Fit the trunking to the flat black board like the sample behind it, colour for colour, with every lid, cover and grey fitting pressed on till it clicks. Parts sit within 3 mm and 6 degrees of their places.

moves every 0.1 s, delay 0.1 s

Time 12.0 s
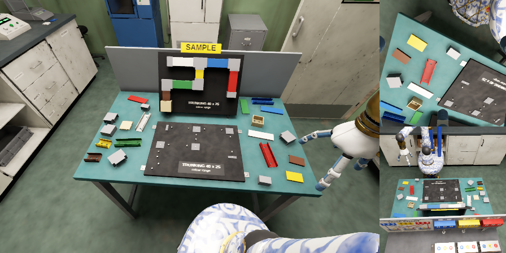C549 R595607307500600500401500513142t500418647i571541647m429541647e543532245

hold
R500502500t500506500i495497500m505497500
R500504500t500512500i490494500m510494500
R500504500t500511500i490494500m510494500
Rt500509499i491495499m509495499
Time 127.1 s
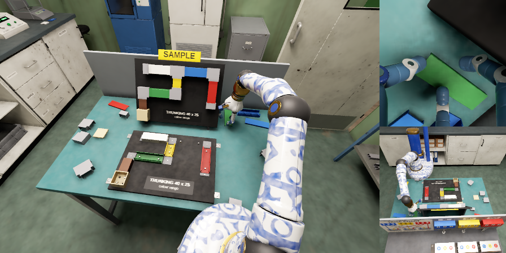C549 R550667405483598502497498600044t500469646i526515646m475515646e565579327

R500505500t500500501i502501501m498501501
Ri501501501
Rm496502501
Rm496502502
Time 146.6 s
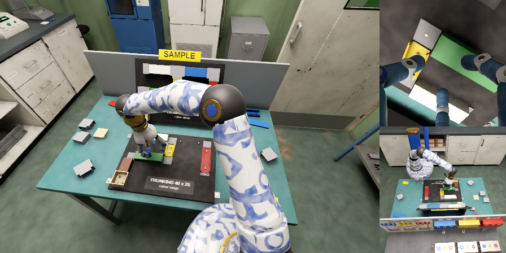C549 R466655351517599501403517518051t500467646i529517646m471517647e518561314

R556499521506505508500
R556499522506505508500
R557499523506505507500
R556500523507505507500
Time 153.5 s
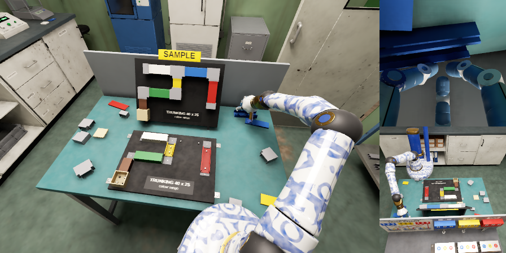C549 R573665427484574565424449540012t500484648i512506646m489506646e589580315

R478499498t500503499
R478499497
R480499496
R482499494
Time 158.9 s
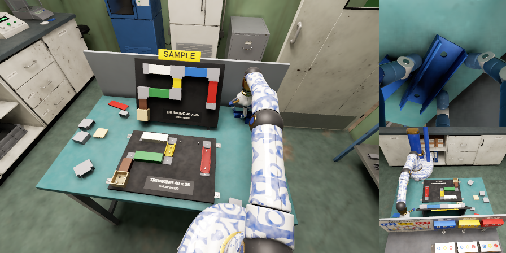C549 R574671422502599510506490599056t500464647i532518646m468518646e560599336

Rt500502499i498498499m502498499
Rt500504498i496496498m504496498
hold
Rt500508498i494495498m506495498
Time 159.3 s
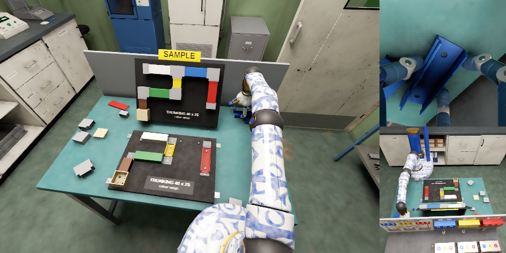C549 R574671422502599510506490599053t500465647i529518646m471518646e560599336

Ri495495499m505495499
hold
hold
Ri497494499m503494499
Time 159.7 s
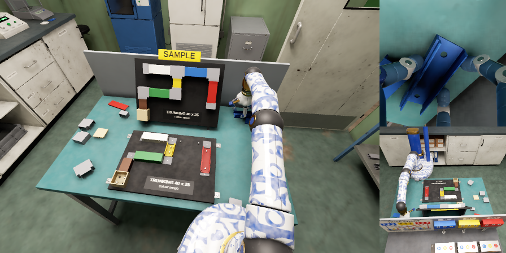C549 R574671422502599510506490599050t500465647i527517646m472517646e560599336

R500498500
R500491500
R500481499
R496471492
R491467482500501500500
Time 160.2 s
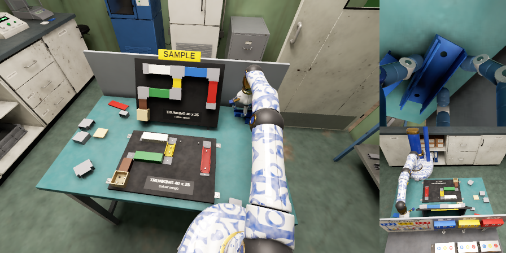C549 R574667422502599510506490599050t500465647i527517646m472517646e560597335

R483472467i498495499m502494499e503434472
R475481455500501500500e500432464
R469490450499502500500
R464495451i495496498m506497498
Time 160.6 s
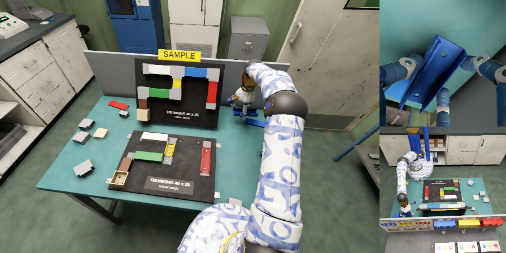C549 R566655409503599511507489599051t500465647i527517646m472516646e560571324

R460498456499501500500
R456500460499502500500
R450500465m502497499
R447500471499502500500
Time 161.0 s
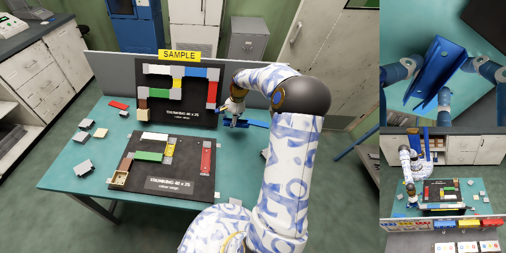C549 R549654389504599511510489599048t500466647i526517646m475517645e552554311

R444500477i497495499m500496500
R443500481499501500500
R442500484499501500500
R441500487499502500500
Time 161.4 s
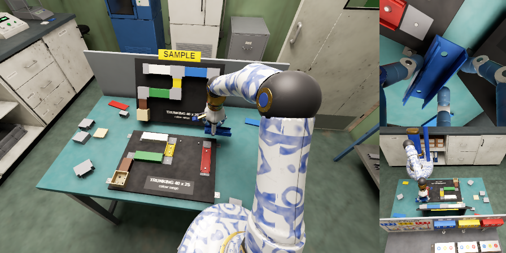C549 R525654378505599510512489599048t500465647i526517646m475516646e541548305

R445502490
R452505492500501500500
R464512494i498494499
R475517497
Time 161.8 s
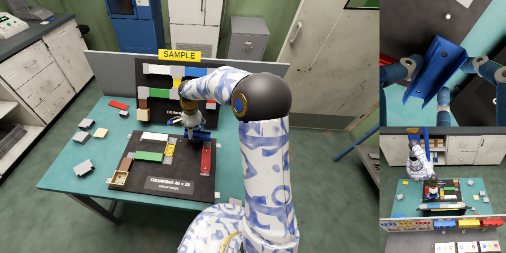C549 R502655373506599509514490599048t500465647i526517646m475516646e530550306

R488519499500500501500
R497516500
R501509499
hold
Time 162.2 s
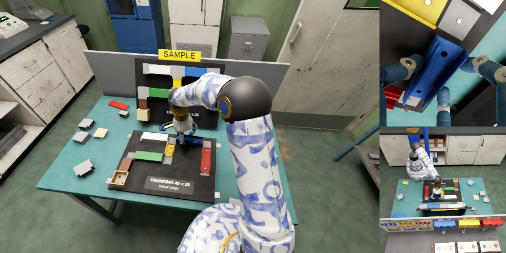C549 R495663372505599509514490598048t500465647i526517646m475516646e526554309

R500500500
hold
R500500500500501499500
R500500500501502495500
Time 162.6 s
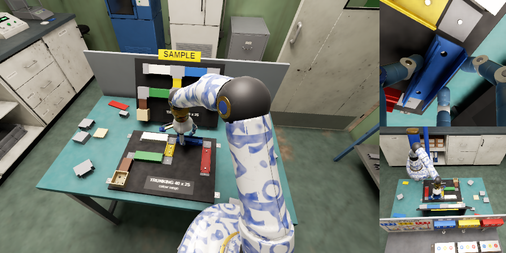C549 R495663372505599509515490598048t500465647i526517646m475516646e526554310

R499501500502503492500i498494499m499496500
R499501499502502494500
R499500499
hold
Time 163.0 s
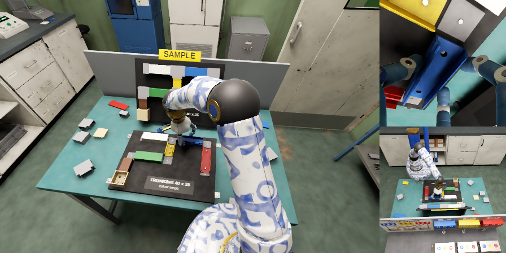C549 R495664372514598511516487598048t500465647i526517646m474516646e522555309

hold
R501501500500500499500
R503502500499499498500
hold
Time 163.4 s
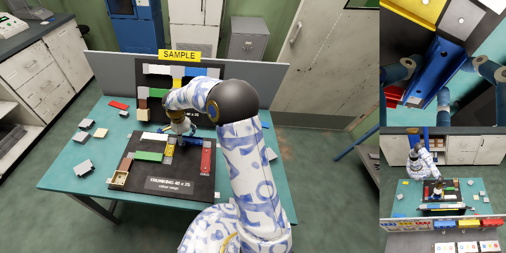C549 R495664372515598511516487598048t500465647i526517646m474516646e521555309

hold
R500502499
R500504500
R500506500
